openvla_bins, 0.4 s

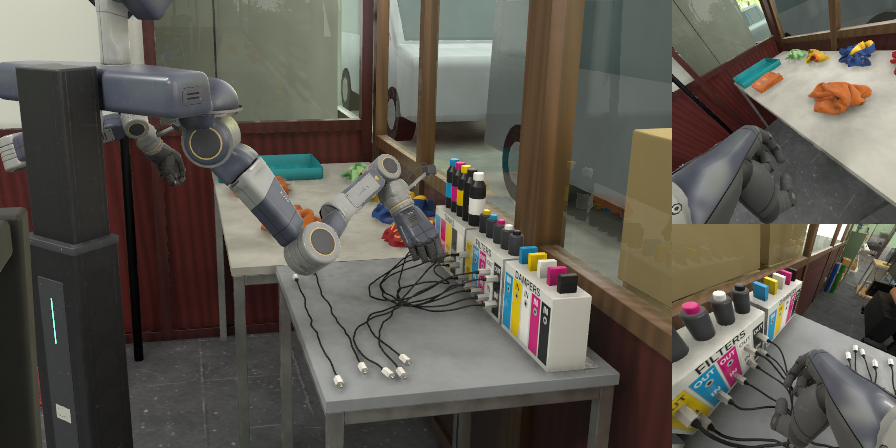R 229 83 1788, 35 81 48, 34 37 -86, 7, tips 18 31 106, 18 63 108, 6 44 74, -10 40 66, -21 39 60. L -438 -106 2172, 25 94 23, -16 27 -95, 7, tips 18 -31 106, 18 -63 108, 7 -44 74, -10 -40 66, -21 -40 59. Base. Camera 692, 0 -96 -28

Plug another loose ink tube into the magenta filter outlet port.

55 121 175 124 58 102 19 128 128 128 128 128 128 128 128 128 128 128 128 128 128 128 128 128 128 128 128 128 18 128 128 128 128 128 128 128 128 128 128 128 128 128 128 128 128 128 128
